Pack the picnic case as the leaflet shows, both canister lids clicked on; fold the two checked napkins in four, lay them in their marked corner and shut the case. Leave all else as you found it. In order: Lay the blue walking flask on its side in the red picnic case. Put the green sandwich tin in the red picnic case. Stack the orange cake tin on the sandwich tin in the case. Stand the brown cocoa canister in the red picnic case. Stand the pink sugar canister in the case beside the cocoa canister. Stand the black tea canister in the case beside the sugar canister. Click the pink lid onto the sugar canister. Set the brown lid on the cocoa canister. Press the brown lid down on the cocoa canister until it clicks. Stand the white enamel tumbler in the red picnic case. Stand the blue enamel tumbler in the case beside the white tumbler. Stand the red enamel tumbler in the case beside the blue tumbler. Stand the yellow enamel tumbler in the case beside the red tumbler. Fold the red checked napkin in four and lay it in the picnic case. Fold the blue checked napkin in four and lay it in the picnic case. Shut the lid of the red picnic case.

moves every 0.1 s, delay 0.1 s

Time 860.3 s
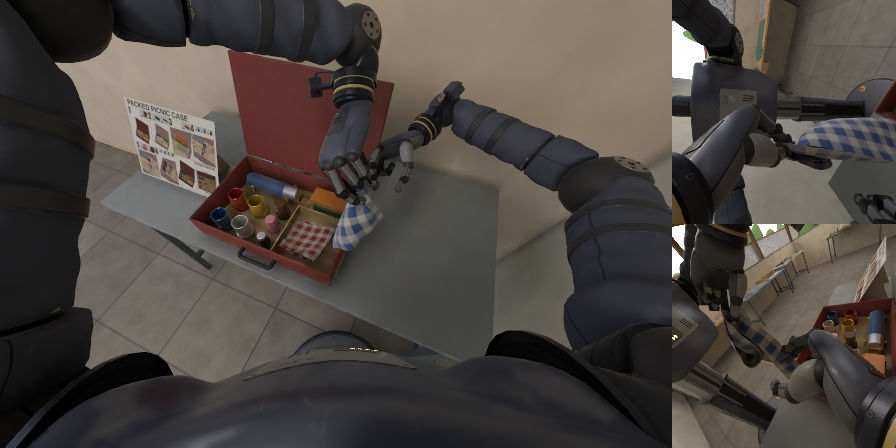C558 R528595333483545413402499519031t516525624i523571625m506571625r490540565l478539559e603569307 L510577311545582464562500578000t512459624i523454624m507447626r490457556l478458551e443513308 E497558

R502497488498512500500t500501500i500499500m500499500r500500501l500500501
R501497487499512501500t501517495i499492498m500493497r500500498l500500498
R501497487499512501500t500505499i500498500m500498500r500500499l500500499
R501497488499511500500t500509498i500495499m500495499r500500498l500500498
R500498488498511500500t499489503i501505501m500504502r500500502l500500502
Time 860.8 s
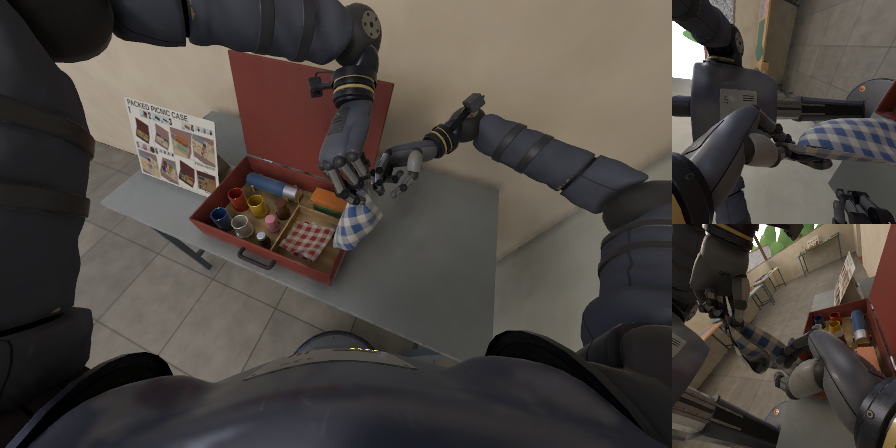C558 R528594326462543418409499542012t516537622i523563624m506564624r490540564l479539558e618569293 L510577311545582464562500578000t512459624i523454624m507447626r490457556l478458551e443513308 E497558

R500498488499511501500
R500498489499510501500i500504501
R499498490499508500500
R498498491499507500500t500499500
R498498492
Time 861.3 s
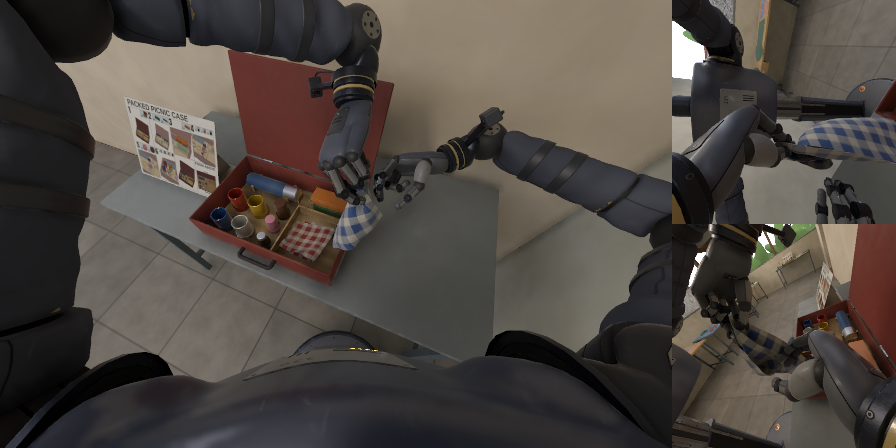C558 R527592320448541425418500557025t515527624i523566625m506567625r490540566l478539560e625567283 L510577311545582464562500578000t512459624i523454624m507447626r490457556l478458551e443513308 E497558

R498498494500502500500
R498499497
hold
hold
hold
